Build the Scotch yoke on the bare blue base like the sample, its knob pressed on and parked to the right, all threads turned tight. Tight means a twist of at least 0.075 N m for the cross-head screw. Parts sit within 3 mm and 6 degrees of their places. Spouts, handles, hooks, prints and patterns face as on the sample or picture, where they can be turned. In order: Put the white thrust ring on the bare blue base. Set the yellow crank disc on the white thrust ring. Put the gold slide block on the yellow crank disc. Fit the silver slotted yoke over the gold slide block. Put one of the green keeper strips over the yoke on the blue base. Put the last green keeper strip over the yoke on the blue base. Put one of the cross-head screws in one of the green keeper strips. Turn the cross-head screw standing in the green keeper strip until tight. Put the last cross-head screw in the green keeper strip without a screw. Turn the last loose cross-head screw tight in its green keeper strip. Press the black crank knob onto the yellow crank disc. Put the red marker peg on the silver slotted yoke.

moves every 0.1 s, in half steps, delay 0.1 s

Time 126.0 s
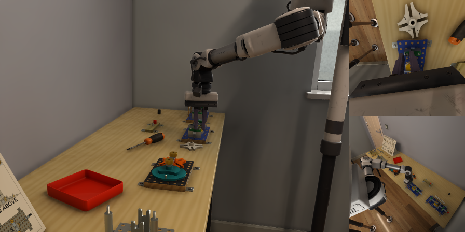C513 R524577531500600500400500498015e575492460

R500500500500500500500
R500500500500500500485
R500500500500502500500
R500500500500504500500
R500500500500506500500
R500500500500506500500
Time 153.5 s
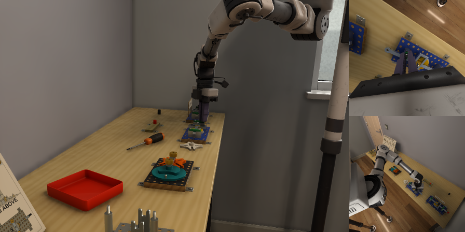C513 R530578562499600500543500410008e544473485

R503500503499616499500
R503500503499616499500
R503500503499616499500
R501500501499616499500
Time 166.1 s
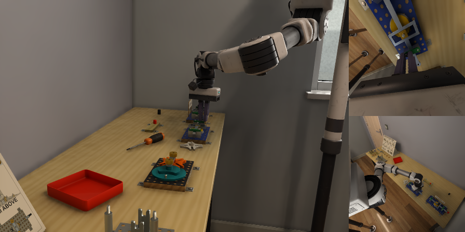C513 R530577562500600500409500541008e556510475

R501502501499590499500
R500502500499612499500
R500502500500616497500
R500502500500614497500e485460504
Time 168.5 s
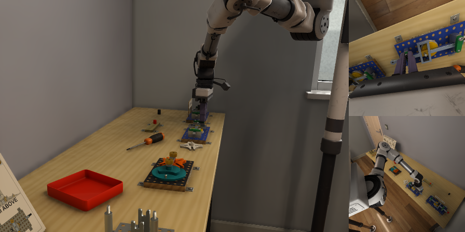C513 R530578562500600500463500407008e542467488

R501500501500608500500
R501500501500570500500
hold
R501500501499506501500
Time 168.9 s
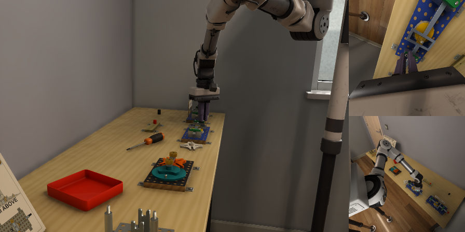C513 R530578562500600501411501454008e541463491

hold
hold
R501500501500496500510
R501500501500494500507
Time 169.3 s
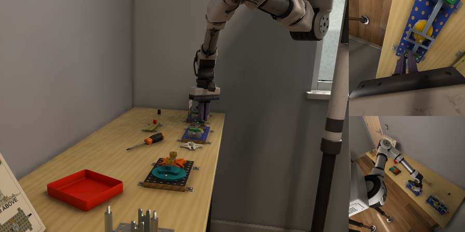C513 R530578562500600500410500456008e541462491

R501500501500494500500
R501500501500494500500
R501502501500494500500
R500500500500488500500
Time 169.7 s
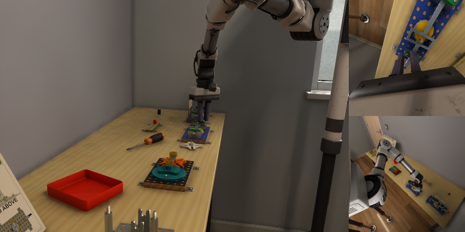C513 R530578562500600500412500453018e541463491

R499500499500450500500
R499502499500410500500e505522483
R500500500500390500500
R500500500500386500500
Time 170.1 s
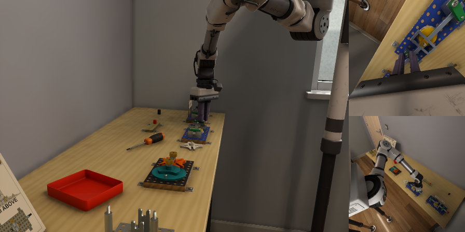C513 R530578562500600500432500426015e542465490

R500502500500384503500
R500502500500384503500
R501500499500386500500e507532484
R500500500501386499500
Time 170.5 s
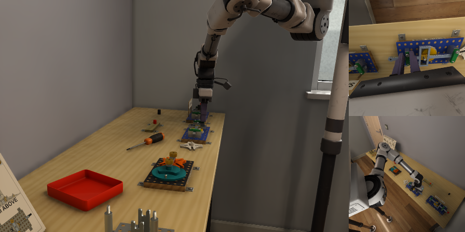C513 R530578562499600500509500400015e543469487

R500502500501384501500
R500502500501384501500
R500502500500386500500
R500502500500386500500
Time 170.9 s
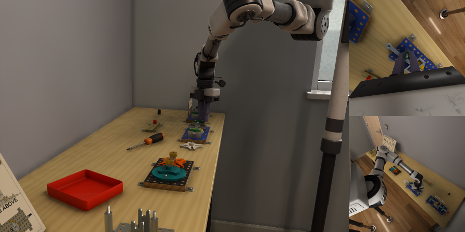C513 R530578562500600500579500439015e544475483

R500502500499384501500e508534486
R499502499499384501500
R499502499501384501500
R499502499501386501500
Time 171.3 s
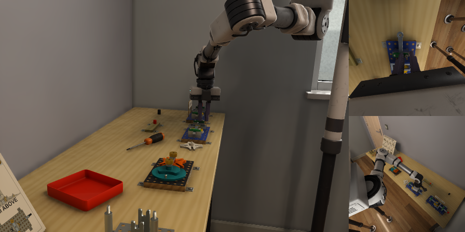C513 R530578562500600500598500517015e546482481

R501502499500386500500
R500502500500384500500e513544490
R500502500500384500500
R500502500500386500500
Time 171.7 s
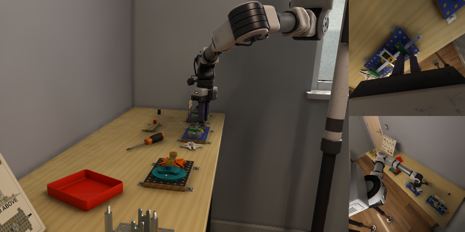C513 R530577562500600500562500578015e549490478

R500502500500386500500
R501502501499384501500e515548493
R500500500499384501500
R500500497499384501500
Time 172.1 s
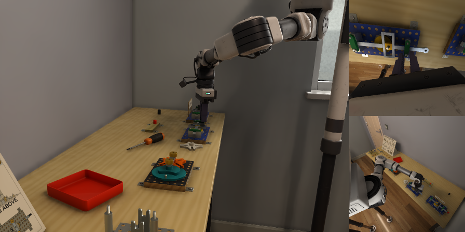C513 R530578562500600500474500597016e552499476

R496500496499384501500
R493500490497392503500
R497504494499430501500
R500502500
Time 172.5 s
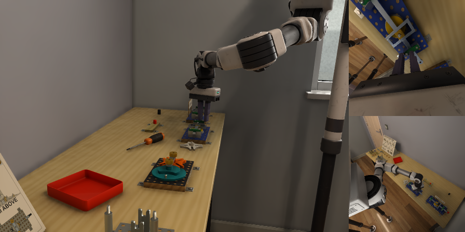C513 R530577562500600500412500548015e556508475

hold
hold
R500502500500502500485
R500502500500504500500
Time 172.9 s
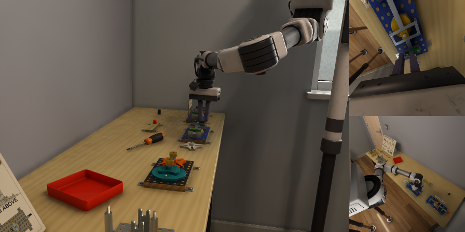C513 R530577562500600500407500537015e556509475

R500502500500506500500
R501502501500506500500
R501502501500506500500
R501502501500514500500
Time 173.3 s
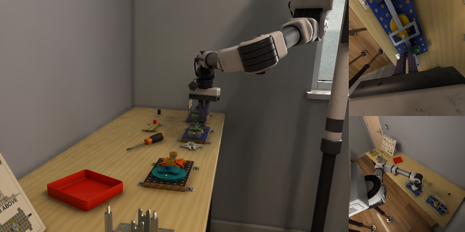C513 R530577562500600500408500539008e556509475

R501502501500550500500
R501502501499590499500
R501502501499612499500e482460505
R501502501500616497500
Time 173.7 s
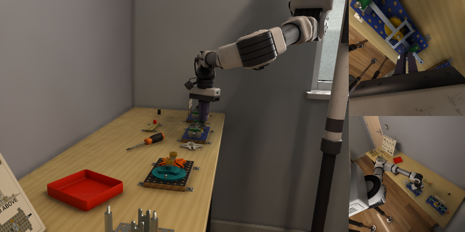C513 R530577562500600500426500568008e554504476

R501502501500616497500
R501502501499616499500
R501502501500614500500
R501502501499616499500
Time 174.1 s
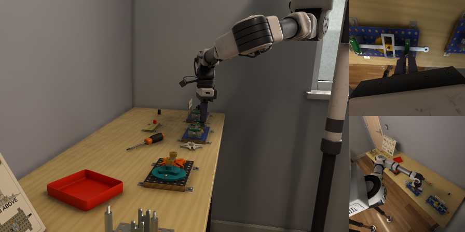C513 R530577562500600500500500600008e551495477

R501502501499616499500
R500502503499616499500e485464513
R500502503499616499500
R500502503500616500500
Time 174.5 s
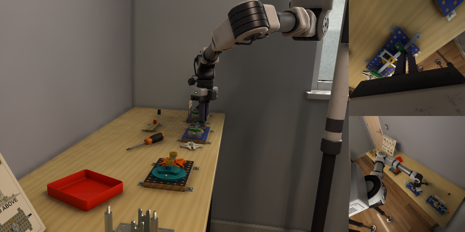C513 R530577562500600500574500568008e548487479

R500502503500616500500
R500502503499618499500e488472516
R500502503499618499500
R500502503500616500500
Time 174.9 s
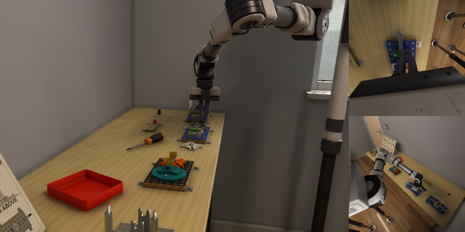C513 R530578562500600500600500491008e546479481

R501502501500616500500
R501502501499616499500
R501502501499616499500e492476514
R501502501499616499500
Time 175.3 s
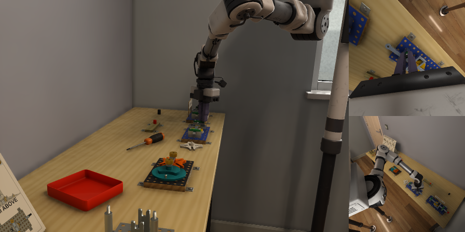C513 R530578562500600500561500420008e544473485

R501502501499616499500
R501500501499616499500
R501500501499616499500
R501500501499616499500
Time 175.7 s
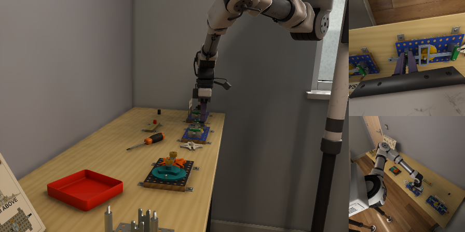C513 R530578562500600500493500400008e543468488

R501500501499616499500e493484516
R501500501500608500500
R501500501500570500500
R501500501499528501500
